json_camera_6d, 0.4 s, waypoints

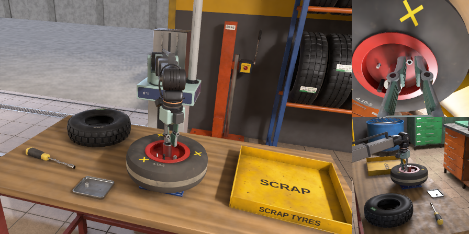R -18 89 950, -5 92 39, 82 -18 54, 14. Base. Camera 586, 5 -92 -39
{"arm": {"position": [-0.018, 0.089, 0.950], "rotation": [-0.565, -0.350, 0.747, 0.823, -0.181, 0.538], "gripper": 0.014}, "base": [0.000, 0.000, 0.000]}

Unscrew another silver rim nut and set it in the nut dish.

{"arm": {"position": [-0.019, 0.095, 0.951], "rotation": [-0.407, -0.377, 0.832, 0.912, -0.115, 0.394], "gripper": 0.014}, "base": [0.000, 0.000, 0.000]}
